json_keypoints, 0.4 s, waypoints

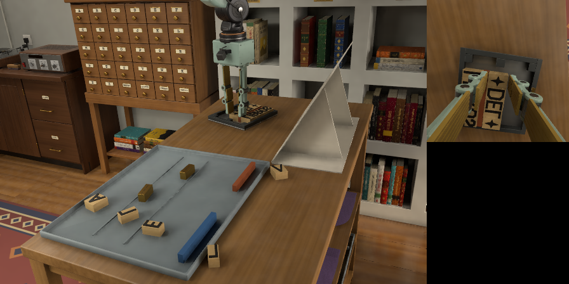R 827 -587 49, 0 0 -100, 32 95 0, 45. Camera -442 -1117 533, 82 40 -41, 42 -91 -6
{"arm": {"points": [827.5, -586.7, 169.5, 816.6, -618.0, 49.6, 837.6, -556.3, 49.4]}}

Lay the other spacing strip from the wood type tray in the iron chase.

{"arm": {"points": [827.6, -586.7, 180.3, 816.9, -617.6, 60.3, 837.9, -555.8, 60.3]}}
